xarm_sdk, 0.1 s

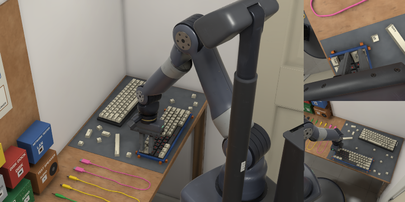R 414 133 42, -8 11 -99, 83 55 0, 21. Base. Camera -745 835 1252, 68 -43 -59, -54 -84 -2
arm.set_servo_cartesian([413.9, 133.0, 42.0, 180.0, -7.9, 123.6])
arm.set_gripper_position(162)
base.move(0.0, 0.0, 0.0)

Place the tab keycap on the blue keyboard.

arm.set_servo_cartesian([413.9, 133.0, 43.7, 179.9, -7.9, 123.5])
arm.set_gripper_position(224)
base.move(0.1, 0.0, 0.0)
